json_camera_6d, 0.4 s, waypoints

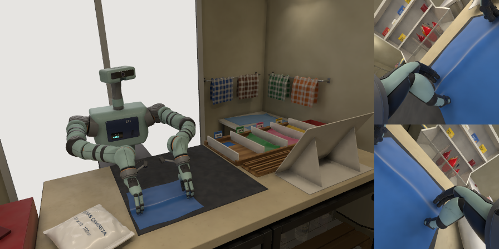R -182 312 949, 7 97 25, 38 20 -90, 41, tips 12 12 105, 18 66 106, 3 65 105. L -3 278 1026, 7 97 24, -38 -20 90, 46, tips 13 -7 104, 17 -66 105, 3 -65 105. Base. Camera 589, -5 -95 -31
{"right": {"position": [-0.182, 0.312, 0.949], "rotation": [0.921, -0.156, 0.356, 0.383, 0.204, -0.901], "gripper": 0.041, "thumb": [0.012, 0.012, 0.105], "index": [0.018, 0.066, 0.106], "middle": [0.003, 0.065, 0.105]}, "left": {"position": [-0.003, 0.278, 1.026], "rotation": [-0.923, 0.155, -0.352, -0.379, -0.199, 0.904], "gripper": 0.046, "thumb": [0.013, -0.007, 0.104], "index": [0.017, -0.066, 0.105], "middle": [0.003, -0.065, 0.105]}, "base": [0.000, 0.000, 0.000]}

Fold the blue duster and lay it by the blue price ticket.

{"right": {"position": [-0.179, 0.316, 0.943], "rotation": [0.921, -0.155, 0.356, 0.382, 0.202, -0.902], "gripper": 0.038, "thumb": [0.014, 0.015, 0.105], "index": [0.018, 0.066, 0.106], "middle": [0.003, 0.065, 0.105]}, "left": {"position": [0.001, 0.282, 1.018], "rotation": [-0.923, 0.158, -0.351, -0.378, -0.199, 0.904], "gripper": 0.031, "thumb": [0.012, -0.014, 0.105], "index": [0.017, -0.065, 0.105], "middle": [0.003, -0.065, 0.105]}, "base": [0.000, 0.001, 0.001]}
